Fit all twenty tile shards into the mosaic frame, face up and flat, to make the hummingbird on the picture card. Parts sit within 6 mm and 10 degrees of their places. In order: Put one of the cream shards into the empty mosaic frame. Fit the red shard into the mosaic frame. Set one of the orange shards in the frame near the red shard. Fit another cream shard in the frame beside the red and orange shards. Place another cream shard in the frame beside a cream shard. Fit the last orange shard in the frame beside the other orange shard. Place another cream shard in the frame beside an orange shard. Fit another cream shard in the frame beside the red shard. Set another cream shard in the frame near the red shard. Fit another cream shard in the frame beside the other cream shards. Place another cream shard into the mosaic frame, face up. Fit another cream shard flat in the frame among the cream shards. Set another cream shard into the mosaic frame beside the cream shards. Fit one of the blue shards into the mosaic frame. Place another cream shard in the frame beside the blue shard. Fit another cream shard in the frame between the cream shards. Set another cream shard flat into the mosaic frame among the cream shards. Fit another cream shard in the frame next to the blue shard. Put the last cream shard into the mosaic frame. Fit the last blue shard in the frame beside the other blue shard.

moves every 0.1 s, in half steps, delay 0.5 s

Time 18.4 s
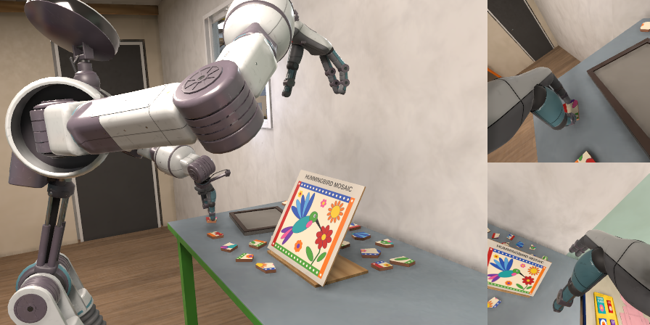C510 R543502512500600500597500524119t521486652i530630654m506630655e489507411 L458624660509600503525500403015t521465653i523416655m509445579e371547700

L538492544499562493500t502487497i502513497
L538496544499562493500t502485496i502515496
L538498544497562493500t502483495i503517496
L541498544497562493500t502481494i503518495
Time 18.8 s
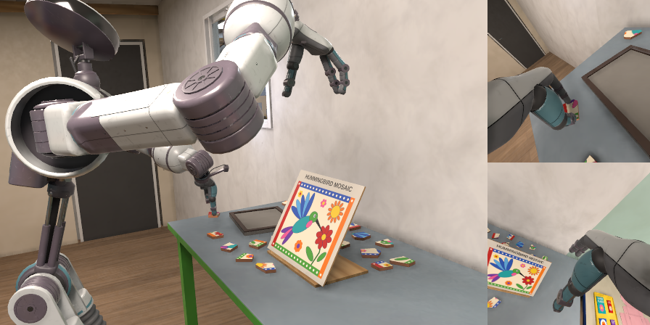C510 R543502511500600500597500524119t521486652i530630654m506630655e489507411 L462617664511599501504501400015t521465653i523416655m509445579e365539702

L541496544497562493500
L541498544495562494500i502519495
L541500544495560494500t502481495
L541500544495558494500
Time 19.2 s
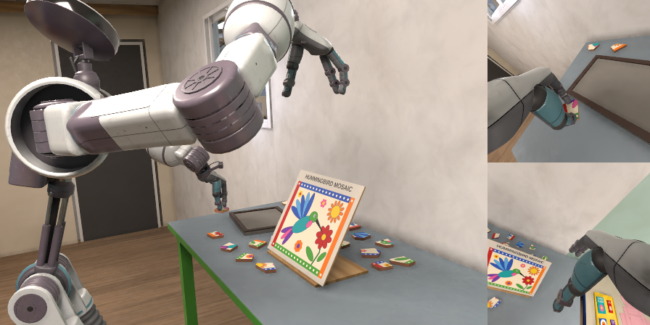C510 R543502511500600500597500524119t521486652i530630654m506630655e489507411 L470616673512599496460501408015t521466653i523416655m509444579e354528703

L536504538495550494500
L529508533496540495500
L520514522499526496500
L513516513499514496500
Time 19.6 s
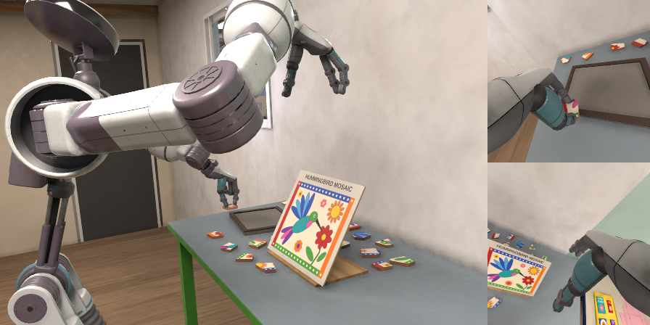C510 R543502511500600500597500524119t521486652i530630654m506630655e489507411 L479616682510599488424499435015t521465653i523416655m509444579e348522703

L505516506
L503510503499502498500t502484496i502516496
L500506500t501490497i501510497m500500499
Lt501492498i501508498
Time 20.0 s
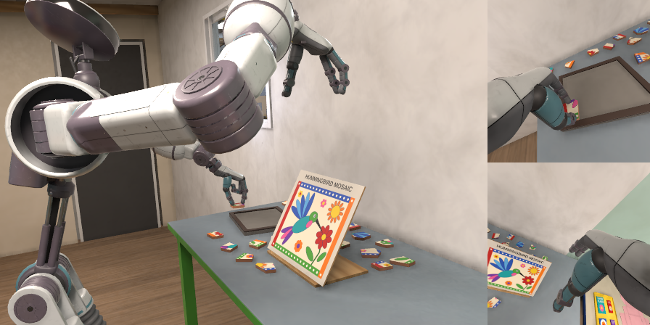C510 R543503512500600500597500524119t521486652i530630654m506630655e489507411 L485618689506598483407500464015t521465653i523416655m509444579e350523703

hold
hold
hold
L503510500
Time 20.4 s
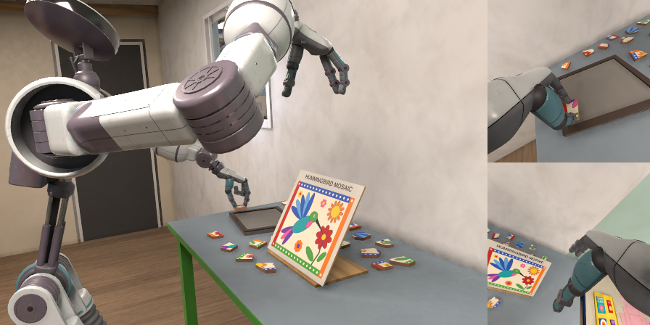C510 R543502511500600500597500524119t521486652i530630654m506630655e489507411 L487621690507598482405501469015t521465653i523416655m509444579e351525703

L504520502
L503518503500500503500
L501510504
L500506500500500500500
L500508497
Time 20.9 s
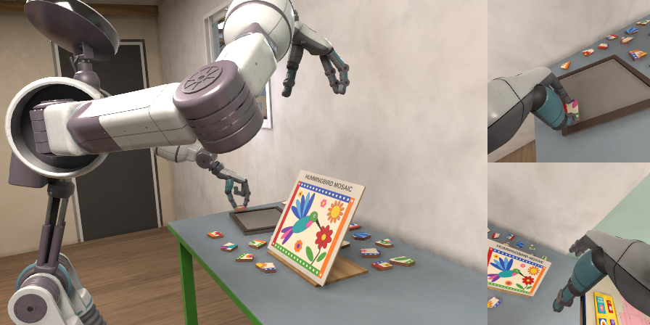C510 R543502511500600500597500524119t521486652i530630654m506630655e489507411 L487622690507598482405501469015t521466653i523416655m509444578e351525703

L500508497
L503508497
L503508500
L498508501
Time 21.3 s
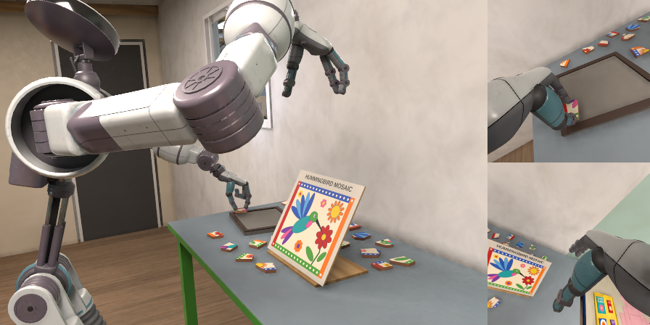C510 R544503512500600500597500524119t521486652i530630654m506630655e489507411 L487625691506598482405500469015t521466653i523416655m509444578e353527703

L497506503e503496500
L498504501e503496500
Le503498500
hold
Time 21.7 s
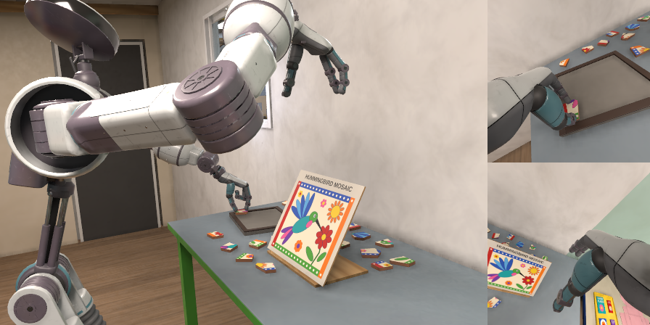C510 R543502511500600500597500524119t521486652i530630654m506630655e489507411 L487626690506598482405500469015t521466653i523416655m509444578e353527703

L500500500
hold
hold
L500502500
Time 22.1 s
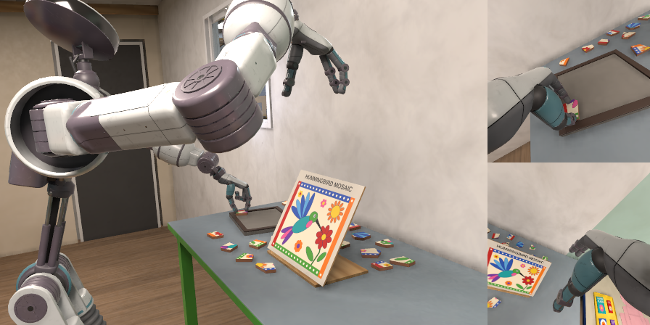C510 R543502511500600500597500524119t521486652i530630654m506630655e488507411 L487627691506598482405500469015t521466653i523416655m509444578e354527703

L500506500
hold
Lt501489498i501510498
Lt501487497i501512497
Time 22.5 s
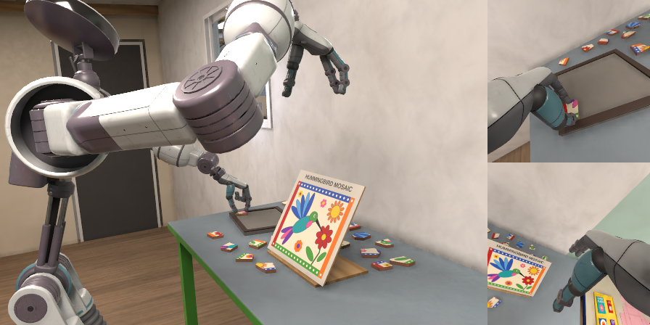C510 R544503511500600500597500524119t521486652i530630654m506630655e489507411 L487628691506598482405500469015t521466653i523416655m509444578e354527703

Lt501486496i501514496
Lt502484496i502516496
Lt502482495i503518495
Lt502481495i503519495
hold
